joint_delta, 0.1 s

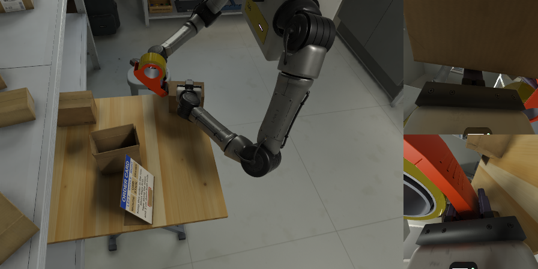R joints 13 31 -44 90 130 -43 136, 429 -59 226, 17 98 -4, 51 -13 -85, 30. L joints 16 30 -59 107 95 -46 -73, 293 -36 234, -21 -93 -30, 98 -22 0, 0. Torso joints 235. Base. Camera 485 826 1079, -18 -57 -80, -98 21 7

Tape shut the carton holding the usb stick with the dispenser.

R496507504526486512486470 L500502499498494501502501 B500500500
